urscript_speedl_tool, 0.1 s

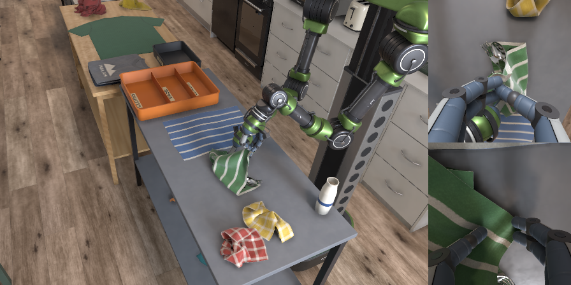R 171 1058 1120, 0 100 0, 90 0 43, 34, tips 0 -26 145, 12 25 147, -12 25 146. L 190 897 1011, 0 100 0, -89 0 -46, 0, tips 0 3 141, 12 -5 144, -12 -6 144. Base. Camera 1083, 4 65 76, 100 -5 0

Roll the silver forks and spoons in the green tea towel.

speedl(in_tool([-0.001, 0.000, 0.021, 0.00, 0.00, 0.00]), a=5) # right
rq_move(186) # right
set_thumb([0.000, 0.000, 0.000]) # right
set_index([0.000, 0.000, 0.000]) # right
set_middle([0.000, 0.000, 0.000]) # right
speedl(in_tool([0.000, 0.000, 0.000, 0.00, 0.00, 0.00]), a=5) # left
rq_move(255) # left
set_thumb([0.000, 0.000, 0.000]) # left
set_index([0.000, 0.000, 0.000]) # left
set_middle([0.000, 0.000, 0.000]) # left
set_base([0.000, 0.000, 0.00])
